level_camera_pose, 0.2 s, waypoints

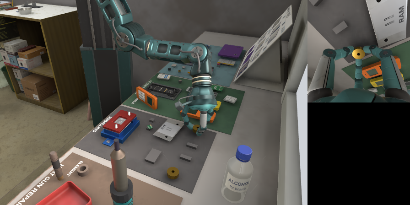R 151 493 628, 1 100 0, -6 0 100, 28, tips 0 -23 152, 19 11 152, -19 11 152. Base. Camera 518, 0 53 85, 100 0 0
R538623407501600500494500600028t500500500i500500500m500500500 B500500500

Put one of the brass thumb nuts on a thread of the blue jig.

R536616407501600500491500600013t500509497i489493494m512493494
